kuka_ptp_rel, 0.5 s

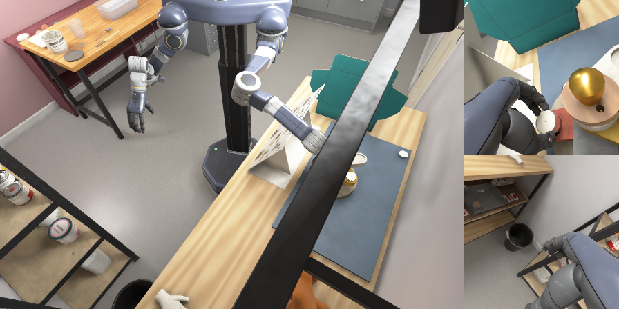R joints 78 43 -66 128 42 -98 20, 406 -282 200, 0 0 -100, 100 0 0, 96, tips 15 -12 123, 21 106 124, 4 106 125, -13 107 122, -28 104 102. L joints -5 87 105 64 -129 -85 126, 415 477 129, 6 16 -99, 99 -9 4, 32, tips 15 -23 125, 24 -70 125, 6 -69 125, -10 -43 56, -22 -41 51. Torso joints 653. Base. Camera 1098 311 1021, -57 -18 -80, -22 97 -6

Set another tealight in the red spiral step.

L: PTP_REL {A1 0.25, A2 -1.58, A3 0.34, A4 -0.70, A5 1.09, A6 0.73, A7 0.64}
L: GRIP(17.2)
